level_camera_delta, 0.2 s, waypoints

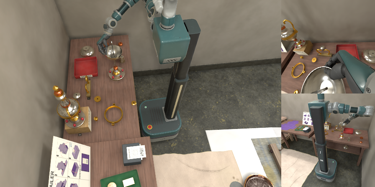R -263 1176 1062, 25 67 -70, -95 30 -6, 0, tips 15 40 124, 21 50 125, 3 52 125, -12 49 121, -27 49 109. Base. Camera 2165, 0 86 52, 100 0 0

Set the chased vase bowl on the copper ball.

R500545500500500500500t506537479i497469480m501494497r501495498l499501500 B500500500
